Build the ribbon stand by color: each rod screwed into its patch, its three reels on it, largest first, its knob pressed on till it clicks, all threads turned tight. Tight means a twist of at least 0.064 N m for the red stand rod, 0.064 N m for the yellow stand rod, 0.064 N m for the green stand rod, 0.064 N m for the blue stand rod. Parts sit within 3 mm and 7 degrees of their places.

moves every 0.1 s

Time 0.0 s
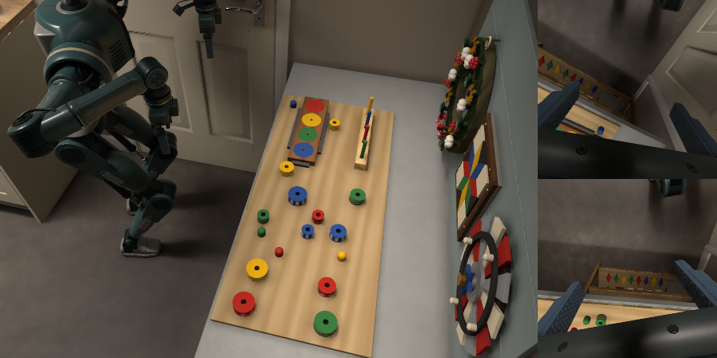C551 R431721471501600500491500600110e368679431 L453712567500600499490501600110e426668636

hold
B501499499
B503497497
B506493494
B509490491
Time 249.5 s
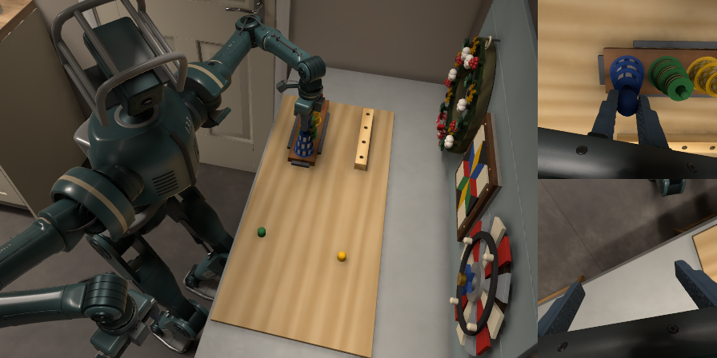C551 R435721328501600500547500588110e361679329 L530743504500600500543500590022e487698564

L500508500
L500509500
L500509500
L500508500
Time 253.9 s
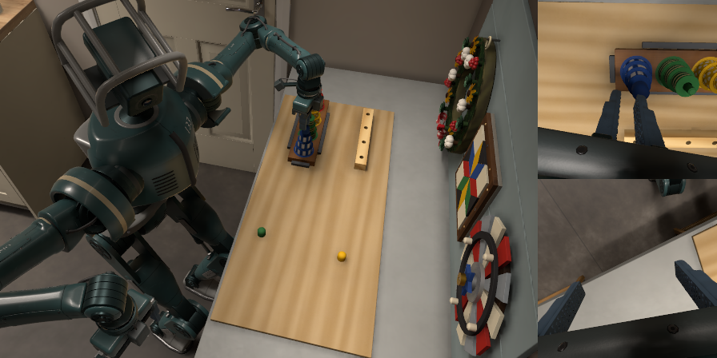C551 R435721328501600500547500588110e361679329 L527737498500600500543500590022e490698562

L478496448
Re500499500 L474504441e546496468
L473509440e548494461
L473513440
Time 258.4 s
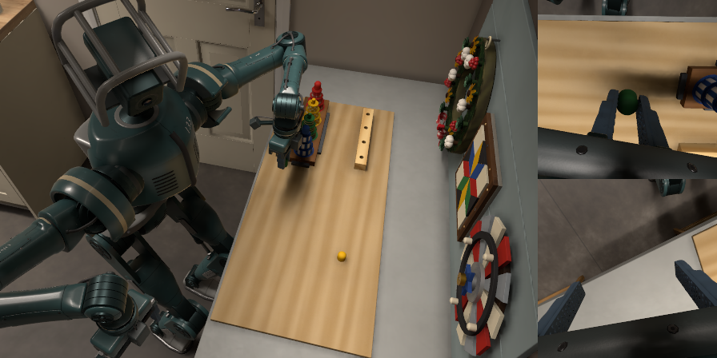C551 R435721328501600500547500588110e361679329 L513741468500600499543501590023e518697540

L523490556
L524492556
L524493557
L523495557
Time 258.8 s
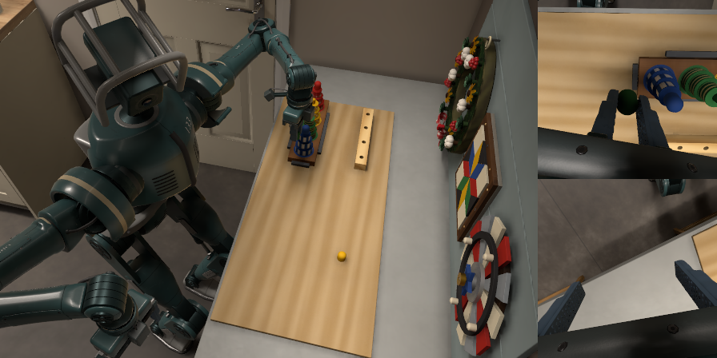C551 R435721328501600500547500588110e361679329 L521738489500600499543501590023e497698559

L524498558
Re499500500 L524501558e463505517
L522504552
L519506545
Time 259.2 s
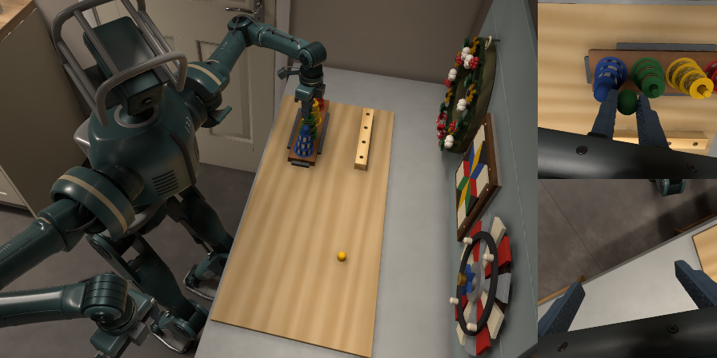C551 R435721328501600500547500588110e361679329 L532738515500600499543501590023e481699566

L513508532
L507509517
L503506507
hold
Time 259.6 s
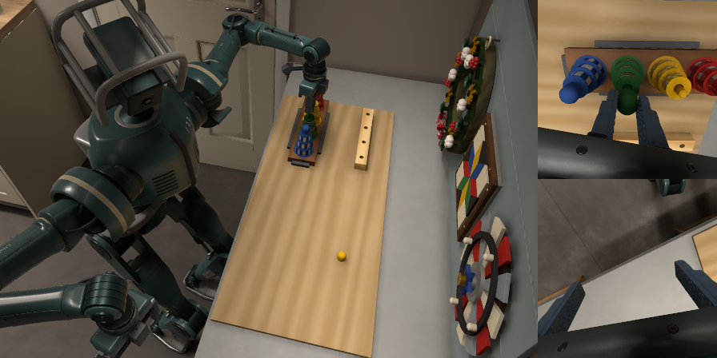C551 R435721328501600500547500588110e361679329 L534741522500600500543500590023e476699568

L501500500
hold
hold
hold
L500502500
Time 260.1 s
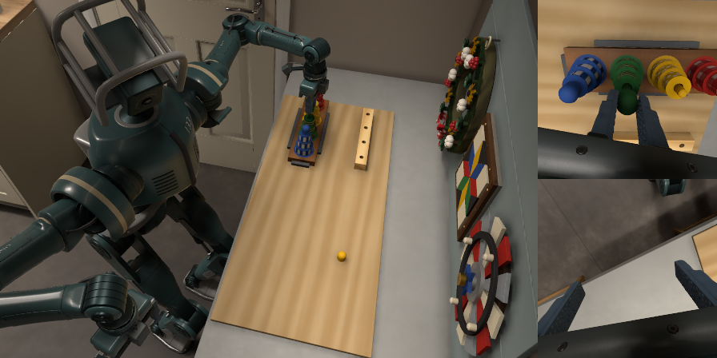C551 R435721328501600500547500588110e361679329 L534741522500600500543500590023e476699568

L500504499
L500506499
L500507500
L499508500
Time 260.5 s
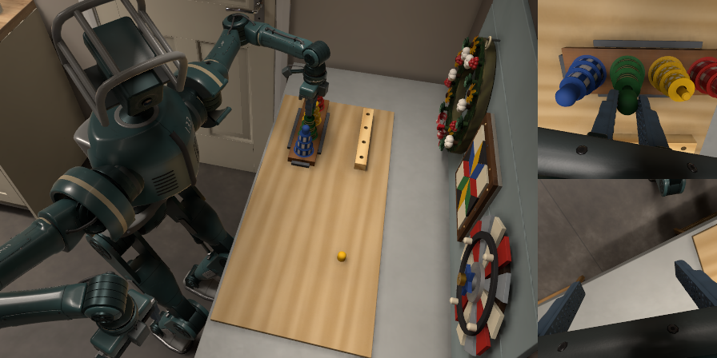C551 R435721328501600500547500588110e361679329 L534744522500600500543500590023e476699568

L499509500
L500509500
L500508500
hold
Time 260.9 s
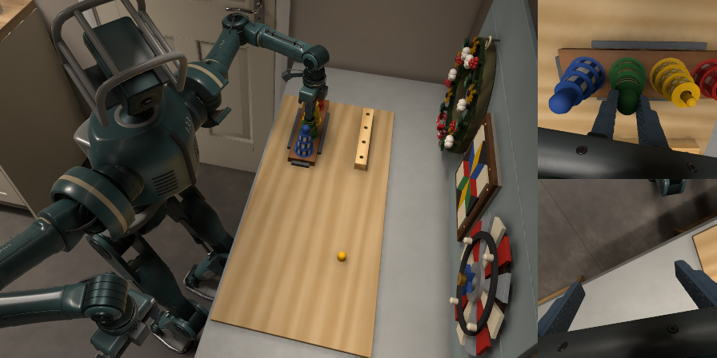C551 R435721328501600500547500588110e361679329 L534747522500600500543500590023e476699568

hold
hold
L500502500500500500513
hold
hold
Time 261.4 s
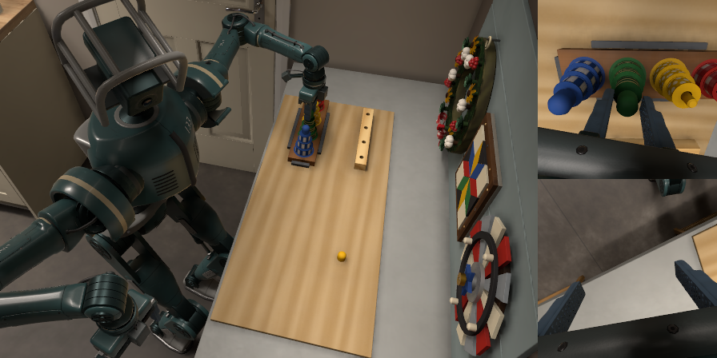C551 R435721328501600500547500588110e361679329 L534747522500600500543500590036e476699568

hold
L500496500
L500489500
L501485500
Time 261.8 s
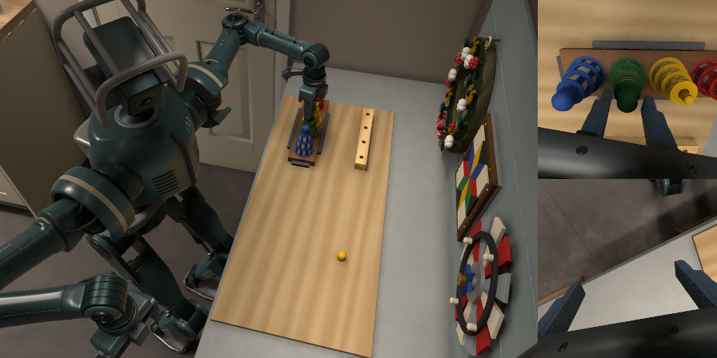C551 R435721328501600500547500588110e361679329 L534744522500600500543500590036e476699568

L501484500
L501487500
hold
hold
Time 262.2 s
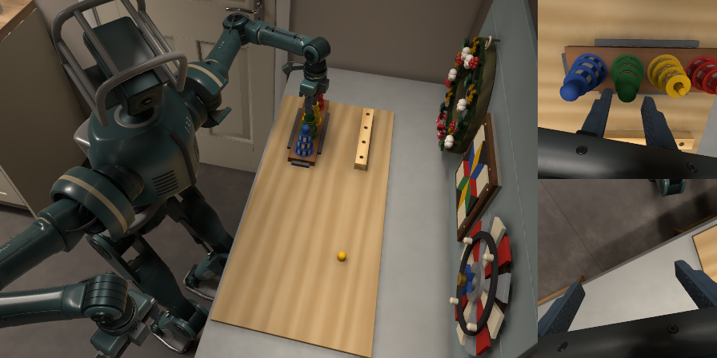C551 R435721328501600500547500588110e361679329 L535740522500600500543500590036e477698568

hold
L500500500500500500464
hold
hold
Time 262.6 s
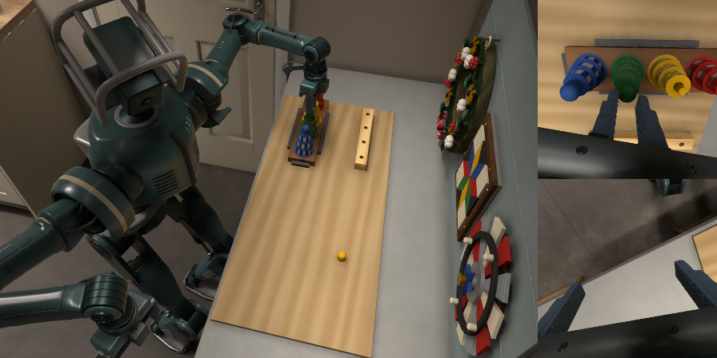C551 R435721328501600500547500588110e361679329 L535740522500600500543500590022e477698568

hold
hold
hold
L500502500
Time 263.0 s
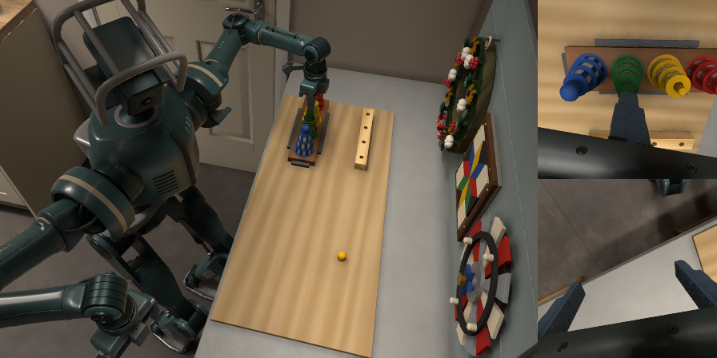C551 R435721328501600500547500588110e361679329 L535740522500600500543500590000e477698568

L500505500
L499505500e500503500
Re500498501 L500503500
hold
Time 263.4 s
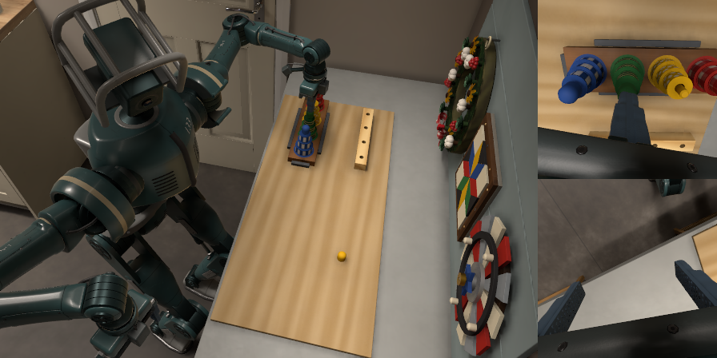C551 R435721328501600500547500588110e361679329 L535742522500600500543500590000e476699568

hold
hold
L500504500
L500506500
L499509500
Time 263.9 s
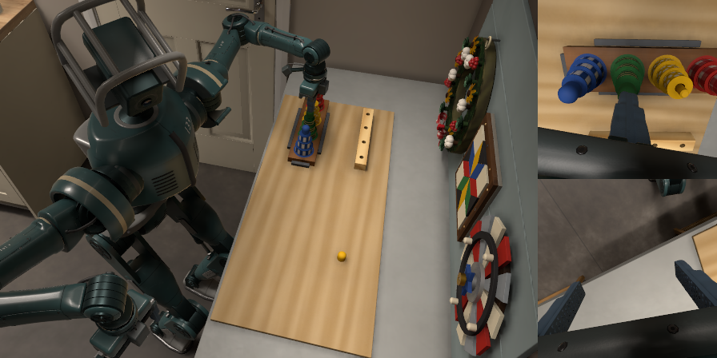C551 R435721328501600500547500588110e361679329 L535742522501600500543500590000e476699568

L499511500
hold
L500510500
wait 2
L500504500
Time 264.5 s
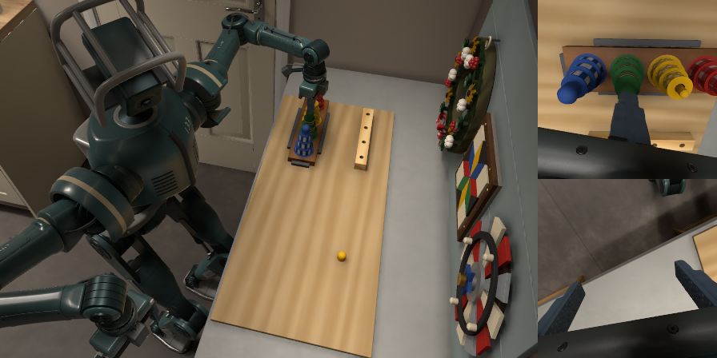C551 R435722328501600500547500588110e361679329 L535742522501600500543499590000e476699568

L500497499500500501537
L501489492
L502484483
L504487467
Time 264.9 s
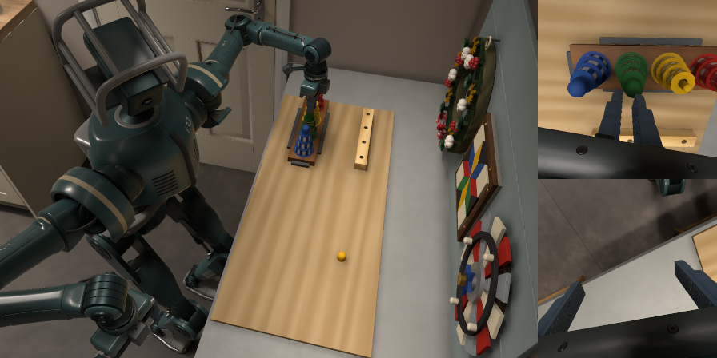C551 R435721328501600500547500588110e361679329 L535738519500600500543500590018e480699567

L507493452
L508499444
L508503441
L509506439e548498466
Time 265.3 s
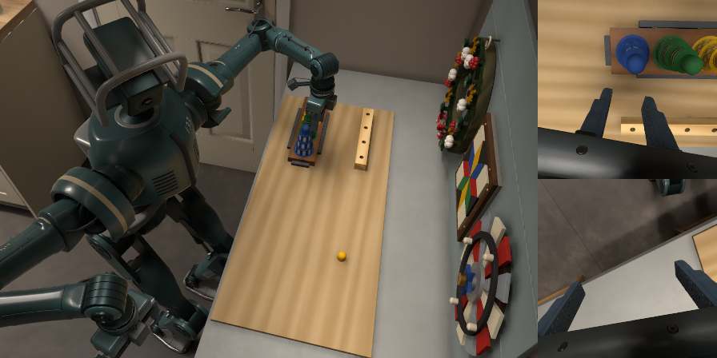C551 R435721328501600500547500588110e361679329 L538737496500600500543500590037e499698558

L509508440e545496462
L509510440e543497458
L508512440e540499454
L508513440e535502454
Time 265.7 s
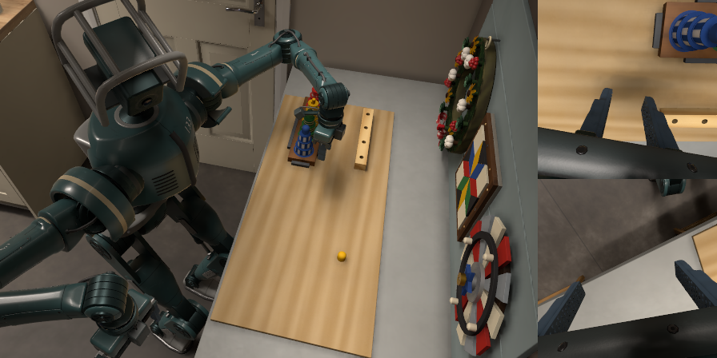C551 R435721328501600500547500588110e361679329 L542741470500600500543500590037e518697540

L509515441e531502450
L509517441
L509517442
L508518442
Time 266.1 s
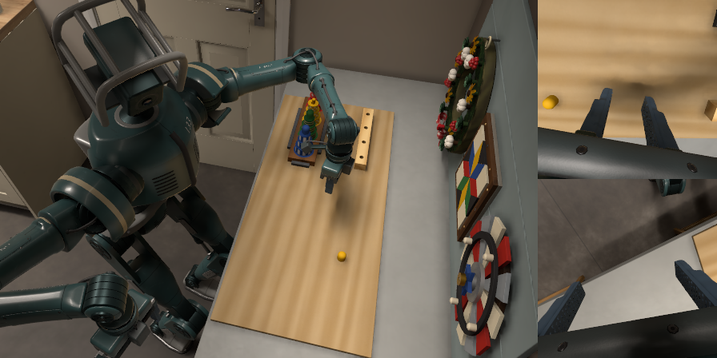C551 R435721328501600500547500588110e361679329 L546748445500600500543500590037e530698518

L508520442
L509521443
L509521445
L508521449e500505448
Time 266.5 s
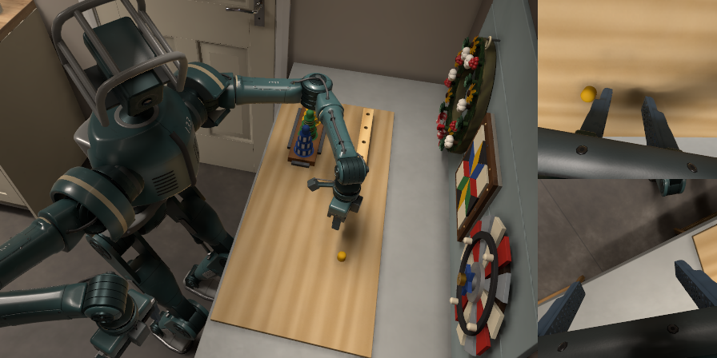C551 R435721328501600500547500588110e361679329 L549756421499600500543500590037e534703494

L507520455e496506455
L506514468
L504510481
L503505492
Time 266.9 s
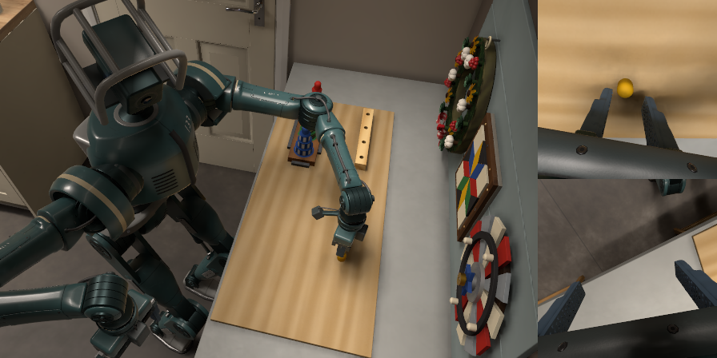C551 R435721328501600500547500588110e361678329 L551763406499600500543500590037e532705478

hold
hold
L501500501500500499500
hold
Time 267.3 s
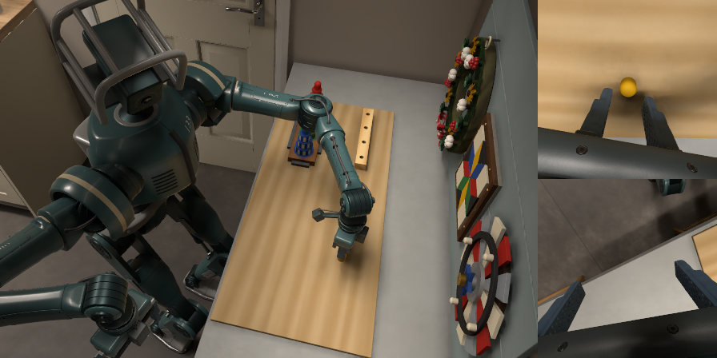C551 R435721328501600500547500588110e361678329 L552763405499600500543500590037e532705478

L500500500
L500500500
L500504500
L500510501
L500518501
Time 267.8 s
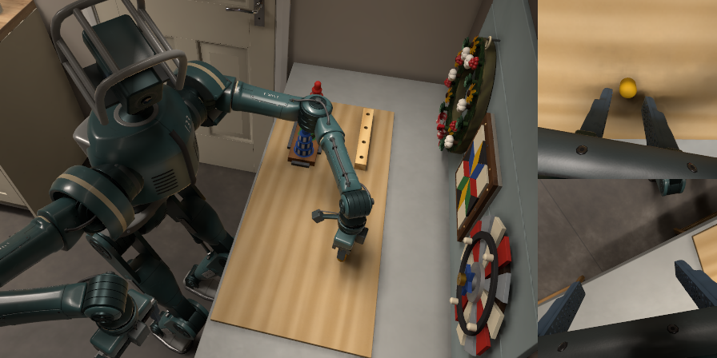C551 R435721328501600500547500588110e361678329 L552765406500600500543500590037e532706478

L500523501
L500521500
L500514500
L500507500
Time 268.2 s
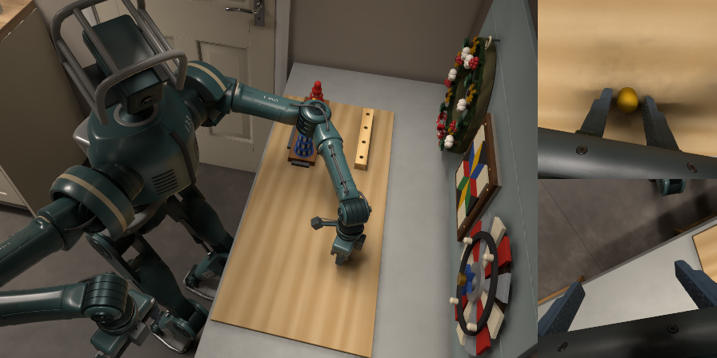C551 R435721328501600500547500588110e361678329 L552773406500600500543500590037e531710477

hold
hold
hold
L500500500500500500463
hold
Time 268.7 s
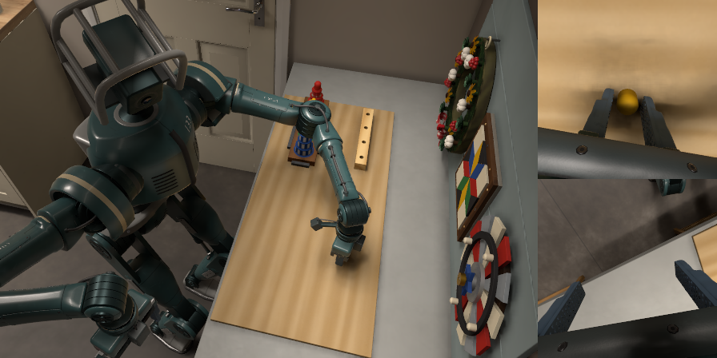C551 R435721328501600500547500588110e361678329 L552774406500600500543500590029e531710477

hold
hold
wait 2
L500496501
L500489501
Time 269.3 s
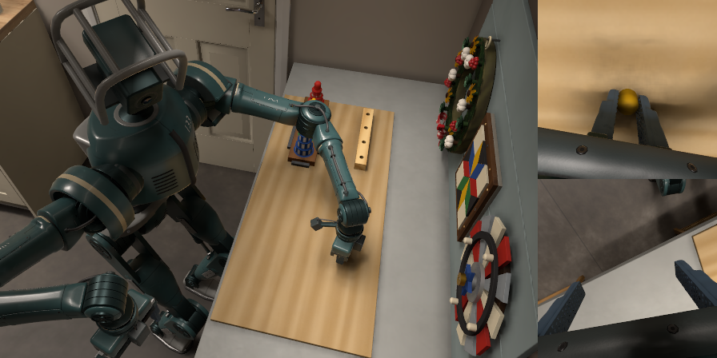C551 R435721328501600500547500588110e361678329 L552773406500600500543500590023e531710477

L499482510
L498476525e507485527
L496473541
L495472553500500501500
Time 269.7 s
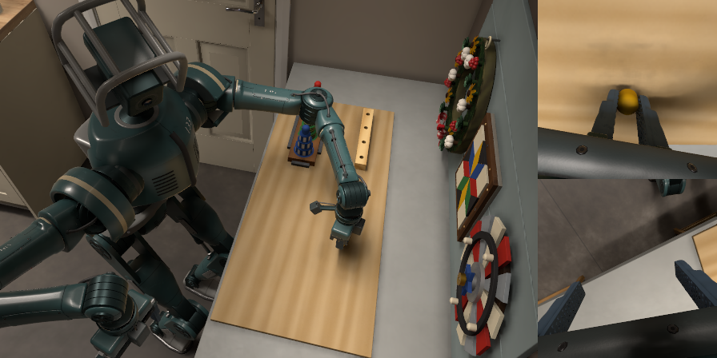C551 R435722328501600500547500588110e361679329 L551764416501600500543500590023e533705488

L494473560
L494475563
L494477563
L494480564
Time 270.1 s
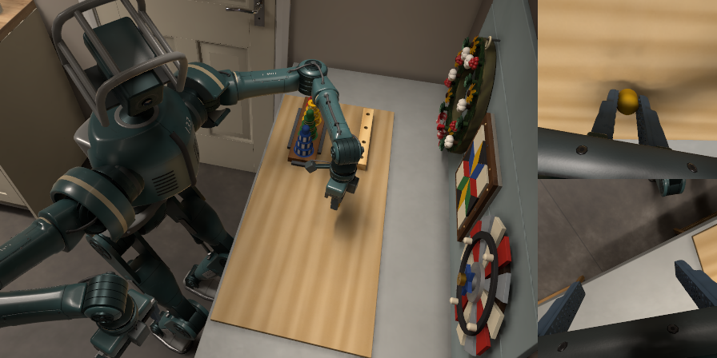C551 R435721328501600500547500588110e361679329 L548753441501600499543500590023e531701514

L494481565e478491558
L494483564e472491555
L494484565
L495485566500500501500
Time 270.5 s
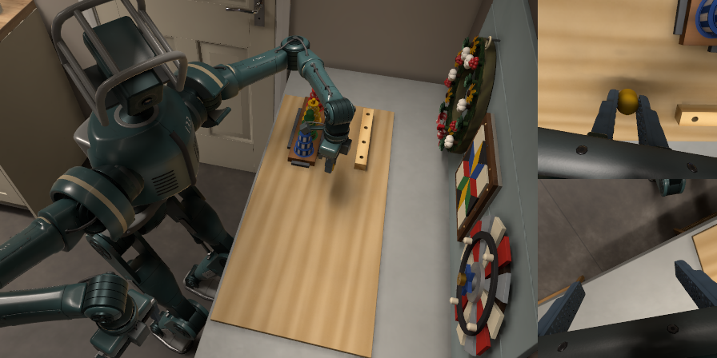C551 R435721328501600500547500588110e361679329 L546746469501600499543500590023e519698539

L494487566
L494488565
L494489566
L495491566
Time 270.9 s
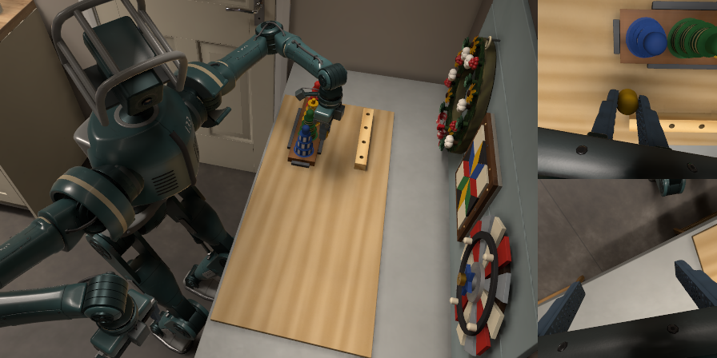C551 R435721328501600500547500588110e361679329 L543740497500600499543501590023e500698557

L494494566
L494496566e455504522
L495498564e459505517
L495502560e465504511
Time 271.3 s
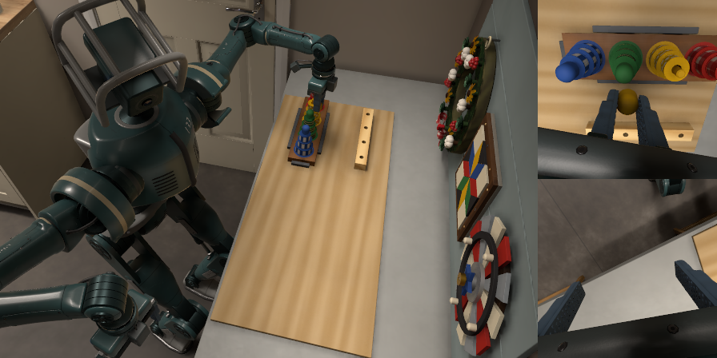C551 R435721328501600500547500588110e361679329 L541738522500600499543501590023e480699567

L496505548e473501508
L497508531e483501504
L499507515e492500503
L500503505e498500500
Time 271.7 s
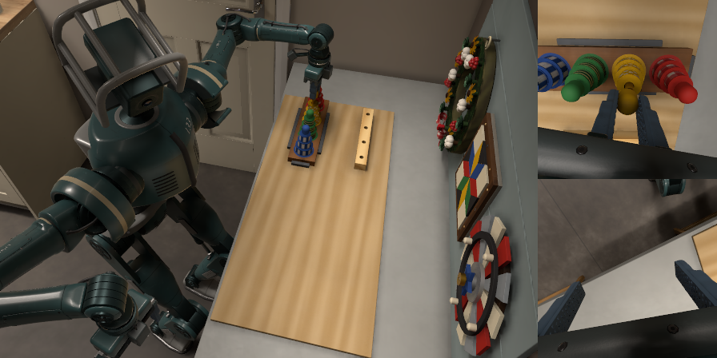C551 R435721328501600500547500588110e361679329 L539741539500600499543501590023e471699569

Le500500500
L500500500
hold
L500501500
L500503500
